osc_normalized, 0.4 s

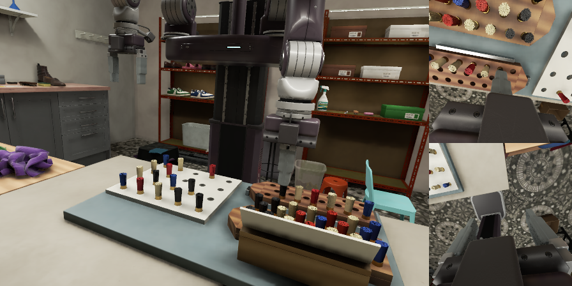R 314 -204 249, 0 0 -100, 0 -100 0, 94. L 427 304 84, 1 0 -100, 1 -100 0, 0. Base. Camera 916 362 270, -88 -39 -25, -42 91 6

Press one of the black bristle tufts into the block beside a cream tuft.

[0.008, 0.005, -0.002, 0.000, 0.000, 0.000, -1.00, 0.005, 0.001, 0.131, 0.000, 0.000, 0.000, 1.00, 0.000, 0.000, 0.000]
